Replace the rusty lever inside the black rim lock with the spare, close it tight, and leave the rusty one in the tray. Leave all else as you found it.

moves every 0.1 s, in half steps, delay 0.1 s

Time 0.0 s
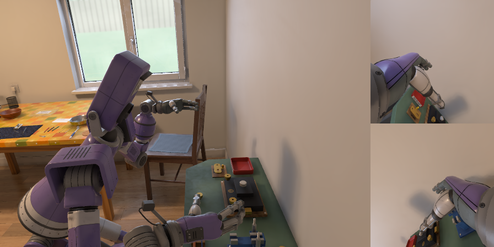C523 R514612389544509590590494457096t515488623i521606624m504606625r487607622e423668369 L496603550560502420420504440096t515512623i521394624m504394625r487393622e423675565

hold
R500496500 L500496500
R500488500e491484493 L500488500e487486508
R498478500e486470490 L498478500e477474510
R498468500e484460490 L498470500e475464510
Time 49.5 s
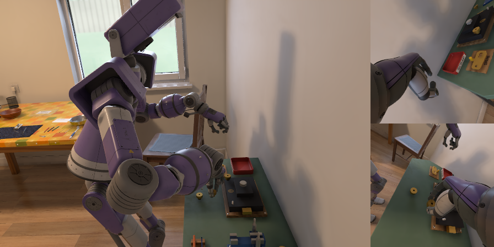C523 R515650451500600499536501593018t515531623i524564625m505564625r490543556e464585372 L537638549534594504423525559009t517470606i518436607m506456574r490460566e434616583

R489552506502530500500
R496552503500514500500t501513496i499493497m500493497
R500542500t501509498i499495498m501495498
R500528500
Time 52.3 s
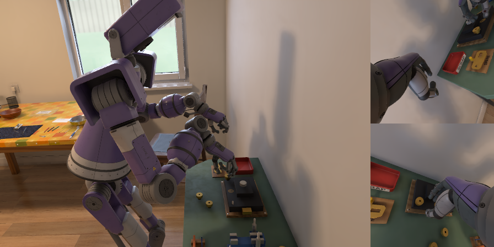C523 R530647478499600501589501454031t515524624i524570625m506570625r490540566e472625428 L537638549534594504423525559009t517470606i518436607m506456574r490460566e434616583

R511528519498540500500e475512584
R501532506498522500500t500502500i500497500m500496500
R500532500t500504500i500496500m500495500
R500526500i500496500m500495500
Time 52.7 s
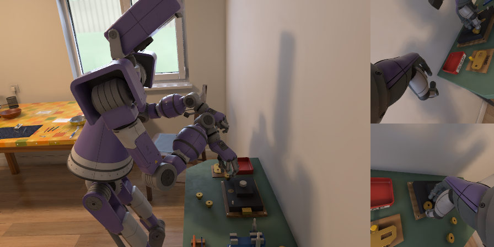C523 R533651482499600500570501428030t515524624i524569625m506569625r490540566e469627446 L536638549534594504423525559009t517470606i518436607m506456574r490460566e434616583

R500516502t500504500i500496500m500495500
R500506502500500500500t500503500i500496500m500497500
Rt501505499m500497499
R500500500t502517495i499492498m500491496r500500497
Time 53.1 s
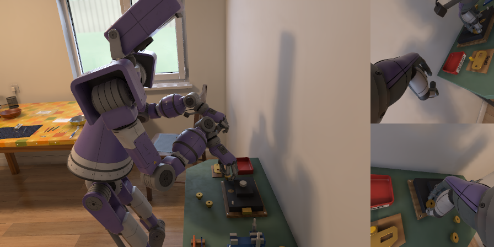C523 R533655482500600500569500427021t515529624i524565626m506564626r490540566e468627446 L537638549534594504423525559009t517470606i518436607m506456574r490460566e434616583

R500500500500490500500t503527489i498487495m499487493
R500500500500452500500t502520493i498490496m499490495r500500497
R500500500500412500500t501515495i498492497m500491497r500500497e494498402
R500500500502390500500t500516495i498490497
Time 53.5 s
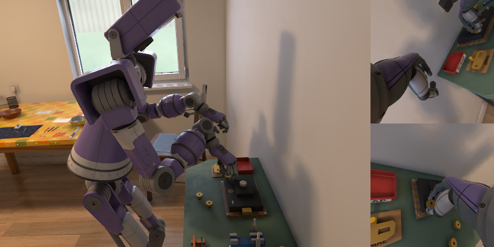C523 R533655482500600499583500444017t516531624i524564625m505562624r490541563e468627442 L537638549534594504423525559009t517470606i518436607m506456574r490460566e434616583

R500500500502388500500t500518494i499489497m501491497r500500497
R500500500502388500500t500520494i499488497m500490496r500500497e517462378
R500500500502390500500
R498500500502390502500t501516495i498492498m500491497r500501497
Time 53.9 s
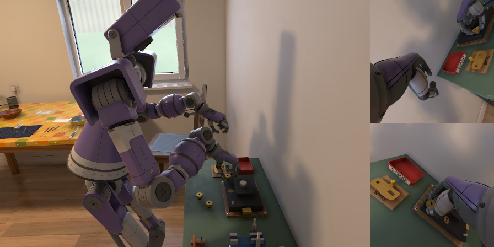C523 R534655482500600499597500522017t515531624i524563625m506563625r490541559e469623417 L537638548534594504423525559009t517470606i518436607m506456574r490460566e434616583

R498500500500390502500
R498500500500388502500t501514496i498493498m500492497
R498502500502390502500t501512497i499493498m499493497r500501499
R500502498502392502500t501510497i499494498
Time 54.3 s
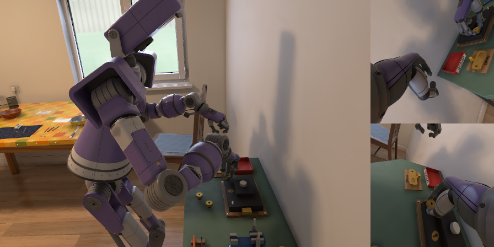C523 R534655482500600499552501586018t515531624i523564625m506563626r490542556e479609400 L537638549534594504423525559009t517470606i518436607m506456574r490460566e434616583

R500500498500390502500t501510497m500494498r500501499
R500500500500390502500t501509497i499495498
R498500500500386502500t500510497i499493498
R498500500500388502500t500513496i499492498m500492497
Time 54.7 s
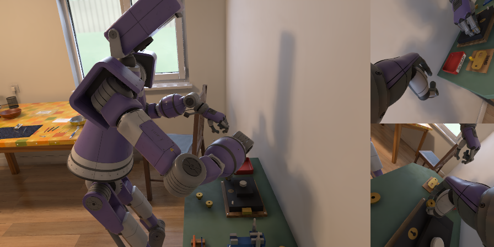C523 R534655482500600500475500597019t515530624i523564625m506563625r490543555e493600403 L537638549534594504423525559009t517470606i518436607m506456574r490460566e434616583

R498500500500390500500t501515496i499491498m500491497
R498500500500390500500t501516495m500491496
R500500500498390500500t501511497i499494499m500494498
R500500500498390500500t500504499i500499499m500499499
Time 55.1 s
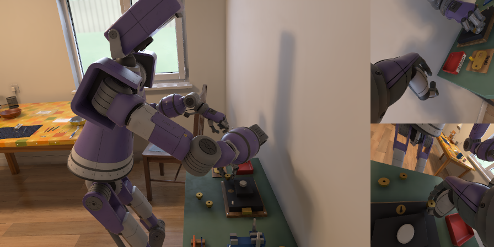C523 R534655482500600501413500550018t514530624i524563625m506563625r490543555e505595421 L537638549534594504423525559009t517470606i518436607m506456574r490460566e434616583

R500500500500398500500t501500500i500501500m500501500e531466577
R500500500500438500500t500499500i500502500m500502500
Rt500499500i500503500m500503500e510482513
Rt499498500i500503500m500503500
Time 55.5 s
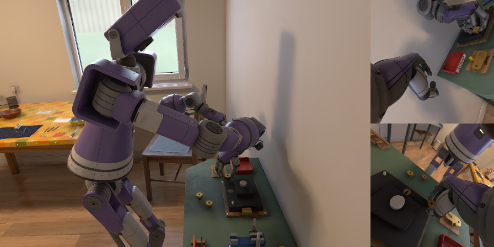C523 R534655482499600500400499494022t515528624i524565625m506565625r490543555e511590436 L537638549534594504423525559009t517470606i518436607m506456574r490460566e434616583

R500500500500500500500t499496500i500504500m500504500
Rt500497500
Rm500503500r500499503
R500500500500504498500r500499505
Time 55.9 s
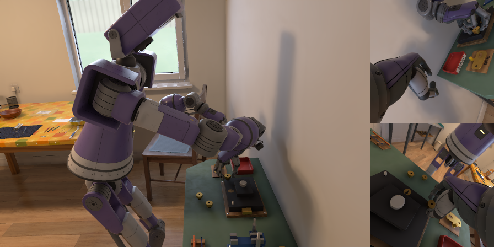C523 R534655482499600500400499494029t514525624i524569625m506569625r490543555e512588436 L537638549534594504423525559009t517470606i518436607m506456574r490460566e434616583

R500500500500516500500r500499506
R500500500500536500500t501499500r500499506
R500500500500568500500r500499505
R500500498500594500500r500499504
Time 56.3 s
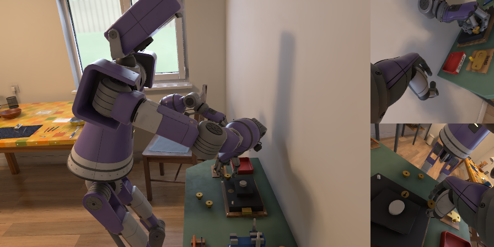C523 R534655482500600500401500512031t515524624i524569625m506570625r490541563e511589434 L537638549534594504423525559009t517470606i518436607m506456574r490460566e434616583

R500498498500606500500e465520406
R500496498502606500500
R500498498502606500500
R500500498500606500500
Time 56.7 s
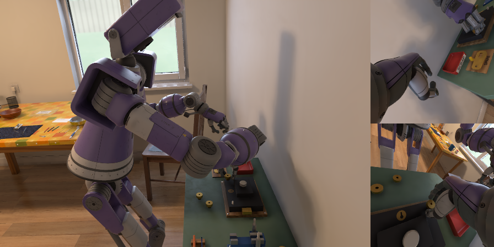C523 R534654482500600500436500577031t515524624i524569625m506570625r490540566e505594416 L537638549534594504423525559009t517470606i518436607m506456574r490460566e434616583

R500500500500608500500
R498500500502606500500
R496500501502604500500
R496498503502602500500e438538472
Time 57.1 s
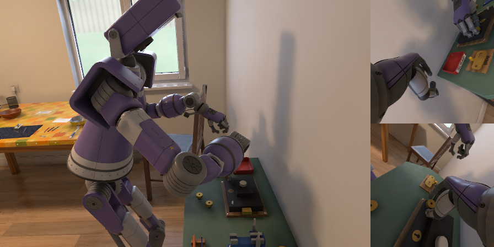C523 R534654482499600499509501600031t515524624i524569625m506570625r490540566e493597401 L537638549534594504423525559009t517470606i518436607m506456574r490460566e434616583

R498498502502602498500
R500502500500604498500
R500500502500606498500
R500500502500606500500
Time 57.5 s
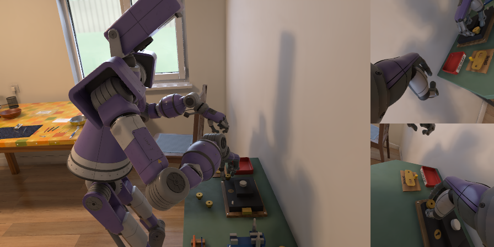C523 R533654482499600500574500567031t515524624i524569625m506570625r490540566e481607399 L537638549534594504423525559009t517470606i518436607m506456574r490460566e434616583

R500500502500608500500
R500502502498606500500
R500502502498606500500
R498502500496608501500t500502500i500497500m500497500e498532613
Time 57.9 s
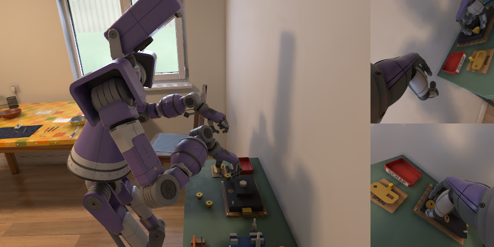C523 R534654482499600501600501496031t515524624i524569625m506570625r490540566e473620415 L537638548534594504423525559009t517470606i518436607m506456574r490460566e434616583

R498504502496606501500t500504500i500495500m500495500e509516610
R498502502496600501500i500495500m500495500
R498502502498564500500t500504500i500496500m500495500
R496502501498524500500t500503500m500500501
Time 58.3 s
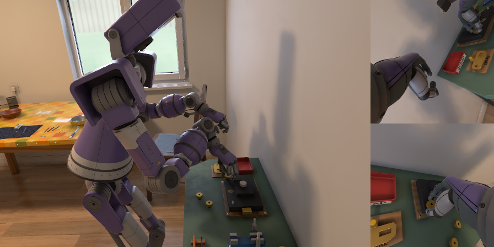C523 R534654483500600501572500431023t515527624i524565626m506565625r490540566e473625438 L537638549534594504423525559009t517470606i518436607m506456574r490460566e434616583

R498502500t500503499i499497499m500497499
Rt501516495i499491497m499491496r500500498
R498502500500492502500t502526490i498486495m499486493r500500497
R500500500500454502500i498486495
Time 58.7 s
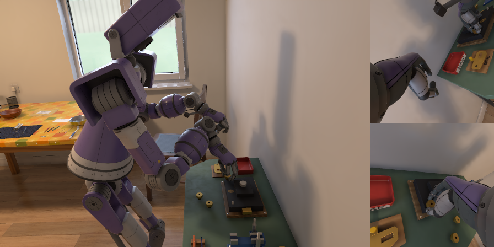C523 R534655483500600500569500428019t516530624i524563625m506564625r490540565e473625442 L537638549534594504423525559009t517470606i518436607m506456574r490460566e434616583

R500500498500412500500t502525490i497486495m500486494r500500497e500492401
R500500498500390500500r500500497
R500500498500384500500t501524491m500487495e510464371
R500500498502386500500t500522492i498487496m500488495r500500497
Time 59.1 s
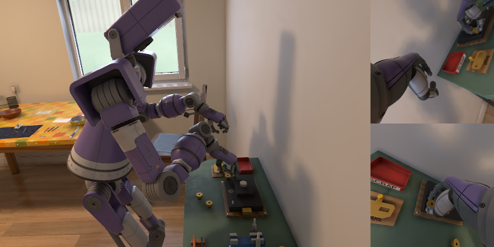C523 R534655482500600499598500482017t517531623i524563625m506563625r490540561e473623425 L537638549534594504423525559009t517470606i518436607m506456574r490460566e434616583

R500500498502384502500t499521493i498488497m500489496
R500500498502384502500t499519493i499489497m500490496r500501497
R500502498502384502500t499518494i499490497
R500502498502388502500t499516495i499492497m500491497
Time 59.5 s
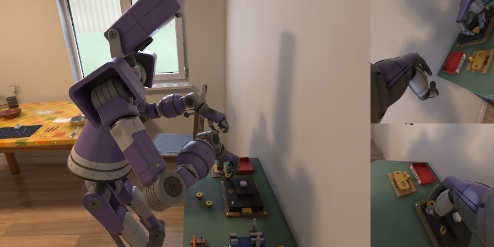C523 R533655482500600499579501561018t516531623i524562625m506564625r490541558e478612403 L537638549534594504423525559009t517470606i518436607m506456574r490460566e434616583

R500502498502392500500t499513496i498493498m500492497r500501499e563424475
R502502498502396500500i498494498
R504500497500402502500t500513496r500501499
R504500499500398502500r500501499
